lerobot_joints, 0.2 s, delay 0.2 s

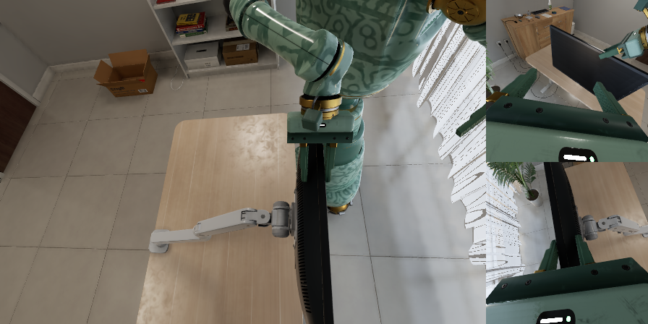R joints 94 -18 -84 64 -139 79 20, 485 245 1289, 48 41 -78, 68 -73 4, 33. L joints -20 43 74 142 -123 99 -37, 302 439 1362, 89 -17 -42, -23 -97 -9, 110. Torso joints 523. Camera 665 364 1769, -18 -45 -87, -73 66 -19
{"right_j1.pos": 94.3, "right_j2.pos": -17.5, "right_j3.pos": -84.1, "right_j4.pos": 64.3, "right_j5.pos": -139.0, "right_j6.pos": 79.2, "right_j7.pos": 20.1, "right_grip.pos": 30, "left_j1.pos": -20.3, "left_j2.pos": 43.0, "left_j3.pos": 73.5, "left_j4.pos": 141.8, "left_j5.pos": -123.1, "left_j6.pos": 99.2, "left_j7.pos": -36.6, "left_grip.pos": 100, "t1.pos": 523.0}

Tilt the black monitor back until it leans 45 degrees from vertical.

{"right_j1.pos": 88.6, "right_j2.pos": -9.2, "right_j3.pos": -74.2, "right_j4.pos": 64.6, "right_j5.pos": -129.6, "right_j6.pos": 74.3, "right_j7.pos": 15.4, "right_grip.pos": 0, "left_j1.pos": -20.2, "left_j2.pos": 43.1, "left_j3.pos": 73.3, "left_j4.pos": 141.9, "left_j5.pos": -123.3, "left_j6.pos": 99.1, "left_j7.pos": -36.2, "left_grip.pos": 100, "t1.pos": 523.0}
